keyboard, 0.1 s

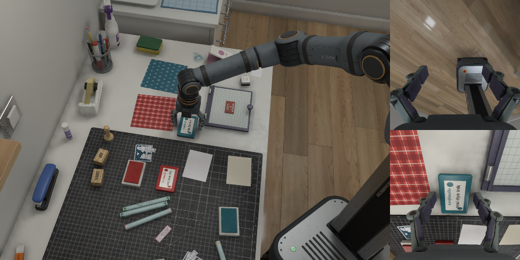R 18 1174 831, 0 100 0, 99 0 -15, 78. L 369 1153 69, 0 100 0, -59 0 81, 106. Camera 1192, 3 82 57, 100 -4 0

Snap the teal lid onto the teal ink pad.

R> x40
